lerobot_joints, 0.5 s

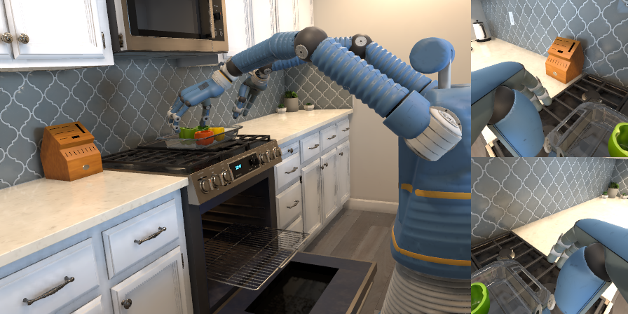R joints 134 2 29 60 -71 -56 114, 973 -201 1098, 46 17 -87, 48 -87 9, 104, tips 27 10 198, 37 140 200, 7 140 200, -22 141 194. L joints 134 3 31 59 -73 -57 114, 974 197 1099, 46 -17 -87, -49 -87 -8, 105, tips 26 -10 198, 37 -140 200, 7 -140 200, -22 -141 194. Torso joints 81. Camera -84 1539 1284, 52 -83 -20, -85 -51 -7
{"right_j1.pos": 134.4, "right_j2.pos": 2.3, "right_j3.pos": 28.9, "right_j4.pos": 60.0, "right_j5.pos": -71.1, "right_j6.pos": -56.1, "right_j7.pos": 113.7, "right_grip.pos": 68, "right_thumb_x.pos": 26.5, "right_thumb_y.pos": 9.6, "right_thumb_z.pos": 198.1, "right_index_x.pos": 36.8, "right_index_y.pos": 139.7, "right_index_z.pos": 199.6, "right_middle_x.pos": 7.1, "right_middle_y.pos": 140.2, "right_middle_z.pos": 199.6, "right_ring_x.pos": -21.9, "right_ring_y.pos": 140.9, "right_ring_z.pos": 193.7, "left_j1.pos": 133.7, "left_j2.pos": 3.0, "left_j3.pos": 31.1, "left_j4.pos": 59.4, "left_j5.pos": -72.7, "left_j6.pos": -57.2, "left_j7.pos": 113.6, "left_grip.pos": 68, "left_thumb_x.pos": 26.1, "left_thumb_y.pos": -9.6, "left_thumb_z.pos": 198.1, "left_index_x.pos": 36.8, "left_index_y.pos": -140.4, "left_index_z.pos": 199.9, "left_middle_x.pos": 7.2, "left_middle_y.pos": -140.4, "left_middle_z.pos": 199.5, "left_ring_x.pos": -21.8, "left_ring_y.pos": -141.1, "left_ring_z.pos": 193.6, "t1.pos": 81.0}

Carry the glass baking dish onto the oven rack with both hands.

{"right_j1.pos": 133.8, "right_j2.pos": 1.6, "right_j3.pos": 28.6, "right_j4.pos": 59.1, "right_j5.pos": -71.0, "right_j6.pos": -55.9, "right_j7.pos": 115.0, "right_grip.pos": 68, "right_thumb_x.pos": 26.6, "right_thumb_y.pos": 9.7, "right_thumb_z.pos": 198.1, "right_index_x.pos": 36.8, "right_index_y.pos": 139.7, "right_index_z.pos": 199.6, "right_middle_x.pos": 7.1, "right_middle_y.pos": 140.3, "right_middle_z.pos": 199.6, "right_ring_x.pos": -22.0, "right_ring_y.pos": 140.7, "right_ring_z.pos": 193.7, "left_j1.pos": 133.2, "left_j2.pos": 2.3, "left_j3.pos": 30.5, "left_j4.pos": 58.9, "left_j5.pos": -73.0, "left_j6.pos": -56.9, "left_j7.pos": 115.2, "left_grip.pos": 68, "left_thumb_x.pos": 25.9, "left_thumb_y.pos": -9.3, "left_thumb_z.pos": 198.1, "left_index_x.pos": 36.8, "left_index_y.pos": -140.6, "left_index_z.pos": 199.9, "left_middle_x.pos": 7.2, "left_middle_y.pos": -140.2, "left_middle_z.pos": 199.5, "left_ring_x.pos": -21.8, "left_ring_y.pos": -140.9, "left_ring_z.pos": 193.6, "t1.pos": 81.2}
